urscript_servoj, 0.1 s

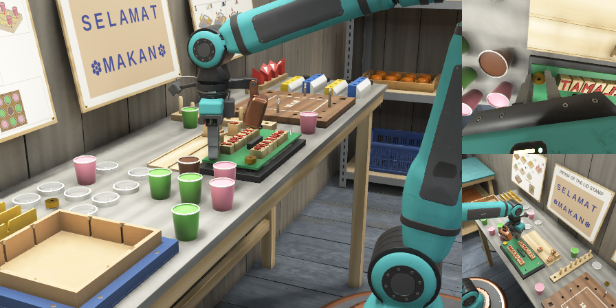R joints -3 -16 126 0 69 165, 477 18 50, 0 0 -100, 30 -95 1, 23. Camera -34 1165 455, 36 -88 -31, -93 -38 -1
servoj([-0.0455, -0.2711, 2.2009, -0.0053, 1.2061, 2.8801])
rq_move(201)

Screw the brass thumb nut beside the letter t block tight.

servoj([-0.0455, -0.2717, 2.2013, -0.0059, 1.2075, 2.8845])
rq_move(221)
